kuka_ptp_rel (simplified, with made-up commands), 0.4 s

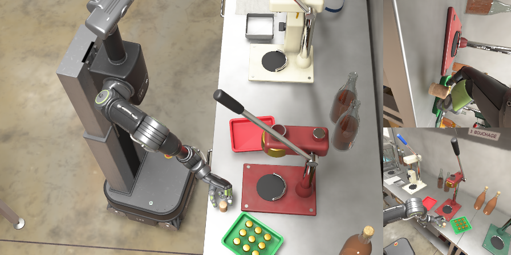R joints 119 28 7 113 -164 -65 93, 512 -291 43, 28 -77 -58, 95 31 5, 28, tips 17 19 113, 17 77 113, 6 50 71, -12 46 64, -26 44 58. Torso joints 846. Camera 763 -991 1916, -21 45 -86, 95 30 -8

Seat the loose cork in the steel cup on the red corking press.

PTP_REL {A1 0.00, A2 0.06, A3 0.03, A4 -0.01, A5 -0.02, A6 0.00, A7 -0.05}
GRIP(21.7)
SET_thumb({thumb_x -0.9, thumb_y 4.9, thumb_z 0.0})
SET_index({index_x 0.4, index_y -5.6, index_z 0.3})
